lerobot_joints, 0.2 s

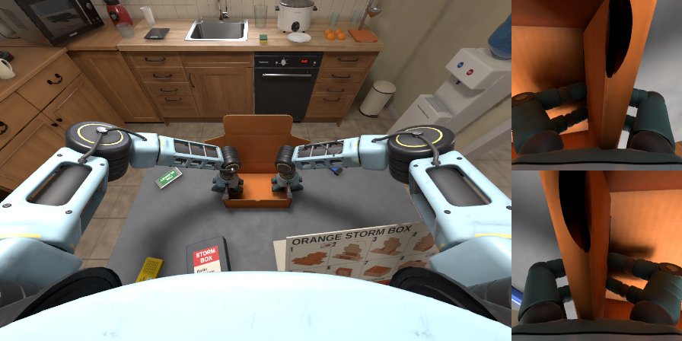R joints 79 22 -120 84 76 -65 -20, 445 -139 7, 1 -19 -98, 1 98 -19, 5, tips 19 -4 106, 19 17 107, -19 17 106, -19 -4 104. L joints 80 19 -122 83 -101 65 161, 440 126 6, 0 19 -98, -1 98 19, 5, tips 19 4 106, 19 -17 106, -19 -17 106, -19 4 106. Torso joints 835. Base. Head 0 57. Camera 114 1 662, 54 0 -84, 0 -100 0
{"right_j1.pos": 78.5, "right_j2.pos": 22.2, "right_j3.pos": -119.7, "right_j4.pos": 84.0, "right_j5.pos": 76.1, "right_j6.pos": -65.1, "right_j7.pos": -19.8, "right_grip.pos": 5, "right_thumb_x.pos": 18.7, "right_thumb_y.pos": -4.0, "right_thumb_z.pos": 105.6, "right_index_x.pos": 18.6, "right_index_y.pos": 17.5, "right_index_z.pos": 106.9, "right_middle_x.pos": -18.6, "right_middle_y.pos": 17.4, "right_middle_z.pos": 106.1, "right_ring_x.pos": -18.6, "right_ring_y.pos": -4.0, "right_ring_z.pos": 104.4, "left_j1.pos": 79.7, "left_j2.pos": 19.0, "left_j3.pos": -121.8, "left_j4.pos": 83.0, "left_j5.pos": -101.1, "left_j6.pos": 64.5, "left_j7.pos": 161.5, "left_grip.pos": 4, "left_thumb_x.pos": 18.6, "left_thumb_y.pos": 4.1, "left_thumb_z.pos": 106.4, "left_index_x.pos": 18.6, "left_index_y.pos": -16.8, "left_index_z.pos": 105.8, "left_middle_x.pos": -18.6, "left_middle_y.pos": -17.0, "left_middle_z.pos": 106.0, "left_ring_x.pos": -18.6, "left_ring_y.pos": 4.0, "left_ring_z.pos": 106.2, "t1.pos": 835.1, "forward.pos": 0.0, "left.pos": 0.0, "turn_left.pos": 0.0, "pan.pos": 0.0, "tilt.pos": 57.3}

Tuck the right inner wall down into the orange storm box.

{"right_j1.pos": 80.6, "right_j2.pos": 22.9, "right_j3.pos": -120.2, "right_j4.pos": 86.4, "right_j5.pos": 77.2, "right_j6.pos": -66.0, "right_j7.pos": -19.1, "right_grip.pos": 6, "right_thumb_x.pos": 18.7, "right_thumb_y.pos": -6.0, "right_thumb_z.pos": 105.6, "right_index_x.pos": 18.6, "right_index_y.pos": 19.5, "right_index_z.pos": 106.9, "right_middle_x.pos": -18.6, "right_middle_y.pos": 19.4, "right_middle_z.pos": 106.1, "right_ring_x.pos": -18.6, "right_ring_y.pos": -6.0, "right_ring_z.pos": 104.4, "left_j1.pos": 81.4, "left_j2.pos": 20.2, "left_j3.pos": -121.5, "left_j4.pos": 85.8, "left_j5.pos": -100.7, "left_j6.pos": 65.6, "left_j7.pos": 162.3, "left_grip.pos": 6, "left_thumb_x.pos": 18.6, "left_thumb_y.pos": 6.1, "left_thumb_z.pos": 106.4, "left_index_x.pos": 18.6, "left_index_y.pos": -18.8, "left_index_z.pos": 105.9, "left_middle_x.pos": -18.6, "left_middle_y.pos": -19.0, "left_middle_z.pos": 106.0, "left_ring_x.pos": -18.6, "left_ring_y.pos": 6.0, "left_ring_z.pos": 106.2, "t1.pos": 833.9, "forward.pos": 0.0, "left.pos": 0.1, "turn_left.pos": 0.0, "pan.pos": -0.1, "tilt.pos": 57.3}
